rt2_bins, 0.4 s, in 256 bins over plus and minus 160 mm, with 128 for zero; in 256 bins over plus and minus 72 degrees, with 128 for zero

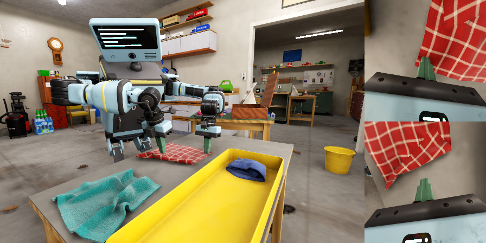R 577 -61 74, -11 25 -96, 94 35 -1, 0. L 571 173 14, 4 -10 -99, -93 -36 0, 0. Base. Camera 1165 -348 302, -83 54 -18, 55 84 -2

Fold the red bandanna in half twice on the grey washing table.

0 126 137 126 130 128 128 255 127 128 127 128 128 128 255 128 128 128
